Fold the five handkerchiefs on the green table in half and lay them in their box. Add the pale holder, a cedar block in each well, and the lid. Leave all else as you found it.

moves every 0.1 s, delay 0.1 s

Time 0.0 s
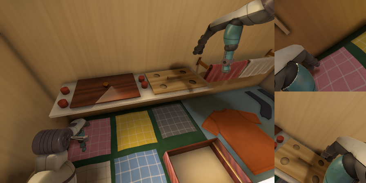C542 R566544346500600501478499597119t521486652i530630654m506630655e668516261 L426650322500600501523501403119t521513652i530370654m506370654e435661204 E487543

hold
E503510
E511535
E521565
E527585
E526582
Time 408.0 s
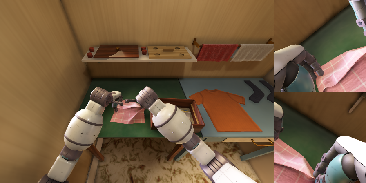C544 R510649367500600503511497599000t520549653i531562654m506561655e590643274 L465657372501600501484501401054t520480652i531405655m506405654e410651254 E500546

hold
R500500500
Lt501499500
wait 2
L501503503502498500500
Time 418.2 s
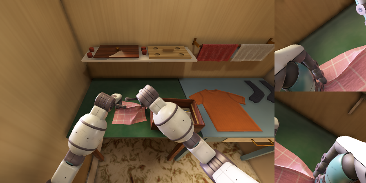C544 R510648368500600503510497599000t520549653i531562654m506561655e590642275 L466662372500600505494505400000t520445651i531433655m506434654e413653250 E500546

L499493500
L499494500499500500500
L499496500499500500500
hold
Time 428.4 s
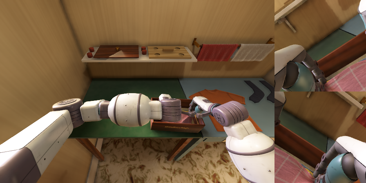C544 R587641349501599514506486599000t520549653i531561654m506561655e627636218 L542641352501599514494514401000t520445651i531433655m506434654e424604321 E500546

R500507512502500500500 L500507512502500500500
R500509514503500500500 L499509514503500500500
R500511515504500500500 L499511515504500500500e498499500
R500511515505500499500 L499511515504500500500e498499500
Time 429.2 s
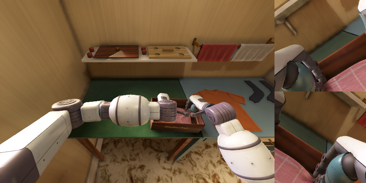C544 R588648359501597522506478597000t520549653i531561654m506561655e622639219 L542648362502598522494522403000t520445651i531433655m506434654e423605320 E500546

L500502502
hold
R500500500
hold
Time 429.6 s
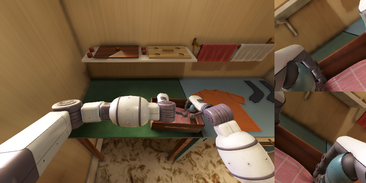C544 R588650361501597525506475597000t520549653i531561654m506561655e621640219 L542649364501597525494525403000t520445651i531433655m506434654e423605320 E500546

hold
R500501498 L500502498
R500503497 L500503496
R500504495 L500504495
R500503495 L500503495
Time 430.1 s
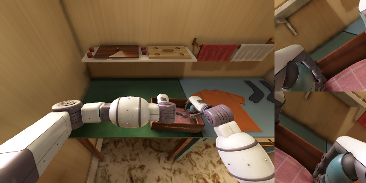C544 R588650360501597525506475597000t520549653i531561654m506561655e621640218 L542650363502597525494525403000t520445651i531433655m506434654e423606320 E500546

R500503495 L500504495
R500504496 L500504496
hold
hold
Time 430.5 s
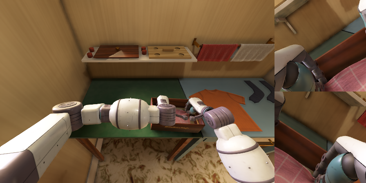C544 R588652358501597525506475597000t520549653i531561654m506561655e621640215 L542652361502597525494525403000t520445651i531433655m506434654e423607319 E500546

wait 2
Rt504527489
Rt503518493i498492496m501497497 Lt503489496i498511495m500503498
Rt502503497i499506500m500508499 Lt502504500i498500498m500495499
Rt502492500i499512501m500516501 Lt502514502i499492500m500490501
Rt502489500i499513500m500513500 Lt502516503i499491500m500490501
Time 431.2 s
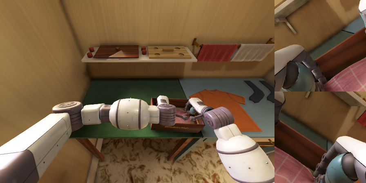C544 R588652358501597525506475597000t520550653i530564654m506563654e621640215 L542652361502597525494525403000t519445651i531432654m506433654e423607319 E500546

Rt501488501i499511500m500509500 Lt501513502
Rt500495500i500505500 Lt500505501i500497500m500498500
Rm500501500 Lt500501500
Rt500501500i500499500
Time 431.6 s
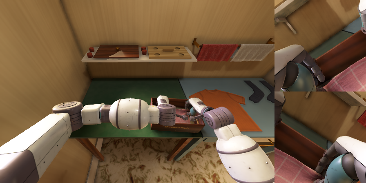C544 R588652358501597525506475597018t522539653i529577654m506577654e621640215 L542652361502597525494525403017t521461653i530423654m506423654e423607319 E500546

hold
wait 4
R500495503 L501495503
R499488505499500500500 L501488505499500500500
R500478504496499500500 L500478504496499500500e502489508
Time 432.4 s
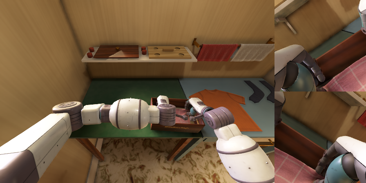C544 R588651358501597525506475597016t522540653i530576654m506577654e621640216 L542651361502597525494525403017t521461653i530424654m506423654e423607319 E500546

R500472501492499500500 L498472500492498500500e502486510
R500465501489498500500 L495466499489497500500e501484510
R497464503489498501500t500497500i500503500m500502500 L490466500488497501500
R497464505491498501500t500494500i500506500m500506500 L483475502490497501500
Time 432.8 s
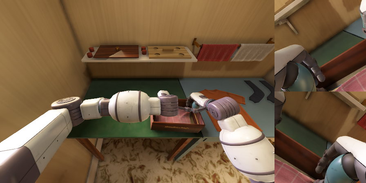C544 R587641359501599516505484599016t522540653i530576654m506577654e626636226 L541641361501599516496516401017t521461653i530424654m506423654e423602322 E500546

R496468506493498500500t500491500i500509500m500509500 L476487502493496500500
R496471507495498500500t500489500i500511500m500511500 L470495503495495500500
R496476508496498500500t500491500m500509500 L468497504497496500500e475496495
R497483507i500505500m500505500 L470499504498497500500e476495495
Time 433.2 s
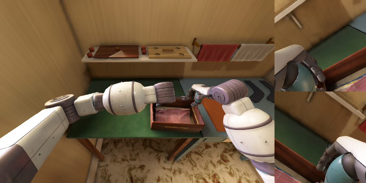C544 R586628361500600506502494600034t521531653i530585654m506586654e630631241 L532634362500600505501505400017t521461653i530424654m506423654e418600322 E500546

R498488506 L476499504499497500500e480496495
R499494504 L486500502
hold
hold
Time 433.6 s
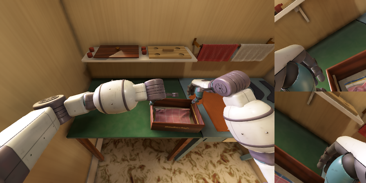C544 R585622363500600504501496600044t521526653i530590654m506590654e631629248 L522633363501600503505503400017t521461653i530424654m506423654e410598320 E500546

hold
hold
Le503507497
Le506520490
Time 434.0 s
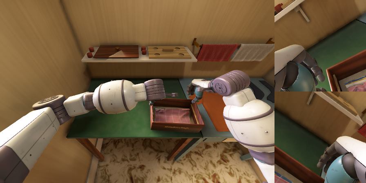C544 R585622363500600504501496600044t521526653i530590654m506590654e631629248 L522633363500600503505503400017t521461653i530424654m506423654e409598320 E500546

Le510531484
Le512534481
Le514534480
Le515533480
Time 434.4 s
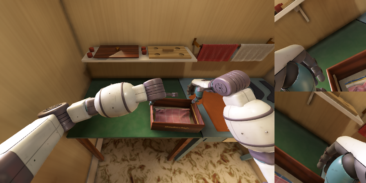C544 R585622363500600504501496600044t521526653i530590654m506590654e631629248 L522633363501600502505502400017t521461653i530424654m506423654e413609315 E500546

Le517532479
Le518531478
Le520530478
L501501499e521529478
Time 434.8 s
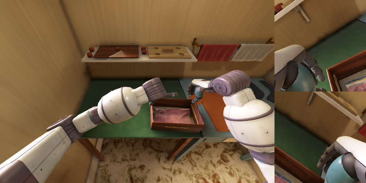C544 R585622363500600504501496600044t521526653i530590654m506590654e631629248 L522633363501600502505502400017t521461653i530424654m506423654e419622306 E500546

L501501499501500501500e522527477
Le517519482
L500501500
hold
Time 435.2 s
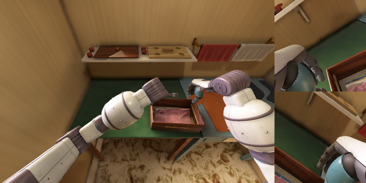C544 R585622363500600504501496600044t521526653i530590654m506590654e631629248 L522633363500600503505503400017t521461653i530424654m506423654e427632298 E500546

hold
R500500500
hold
R500499500
R498492503 L498500499
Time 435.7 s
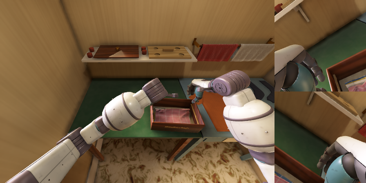C544 R585622363500600504501496600044t521526653i530590654m506590654e631629248 L522634363500600503505503400017t521461653i530424654m506423654e427632297 E500546

R496483506 L494500499
R492473511499500500500 L490500499
R489465515 L487501498
R488459519499499500500 L485503497
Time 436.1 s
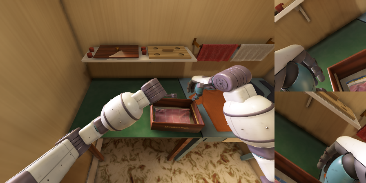C544 R583616365500600504501496600044t521526653i530590654m506590654e630627254 L520633363500600504505504400017t521461653i530424654m506423654e426633297 E500546

R487457521499499500500 L485504497
R486456523 L485504497
R485457525e496471549 L484504498499500500500
R484459527e504462544 L484507497
